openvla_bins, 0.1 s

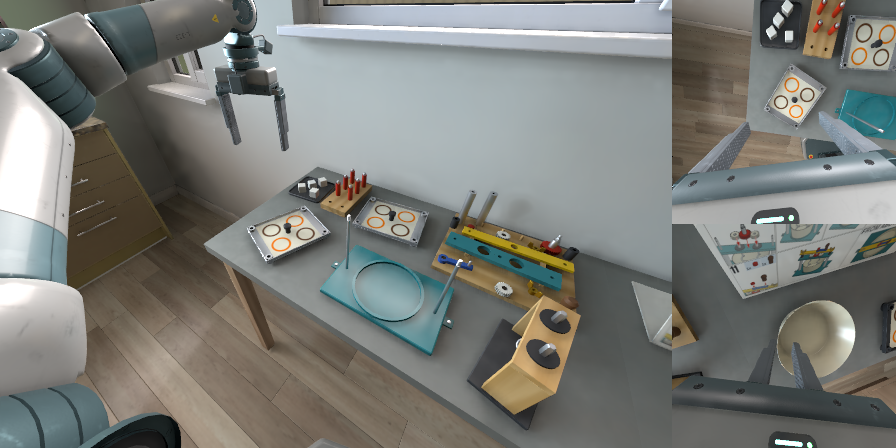R 697 244 384, 10 85 52, 51 41 -76, 30. L -197 -213 640, 0 76 66, 96 18 -21, 128. Base. Head 16 41. Camera 572, 0 -75 -66

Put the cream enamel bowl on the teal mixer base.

128 130 129 128 128 129 59 128 128 128 128 128 128 255 128 128 128 128 128
